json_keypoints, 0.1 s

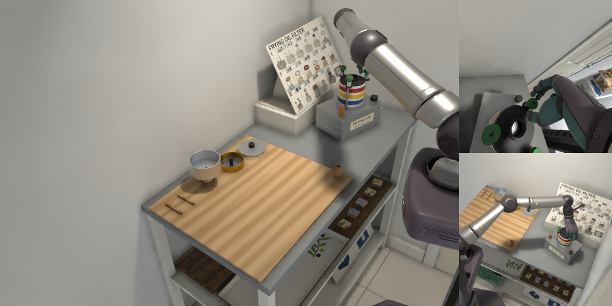R 355 -614 1111, 0 0 -100, -87 -49 0, 32, tips 15 24 124, 24 70 126, 7 70 125, -10 40 66, -21 39 59. Base. Camera 198 854 1769, 39 -71 -59, -90 -42 -8
{"arm": {"points": [354.7, -613.6, 1230.8, 377.3, -600.9, 1110.8, 332.4, -626.4, 1110.8], "thumb": [14.6, 23.5, 124.4], "index": [24.1, 70.1, 125.7], "middle": [6.6, 70.3, 125.4], "ring": [-10.1, 39.9, 66.1], "little": [-21.4, 39.4, 59.0]}, "base": [0.0, 0.0, 0.000]}

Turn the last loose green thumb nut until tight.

{"arm": {"points": [356.8, -613.8, 1257.7, 379.9, -599.7, 1137.7, 333.6, -627.6, 1137.7], "thumb": [15.4, 22.0, 124.4], "index": [24.1, 71.0, 125.7], "middle": [6.7, 70.3, 125.3], "ring": [-10.2, 40.0, 66.2], "little": [-21.5, 39.5, 59.8]}, "base": [0.0, 0.1, 0.000]}
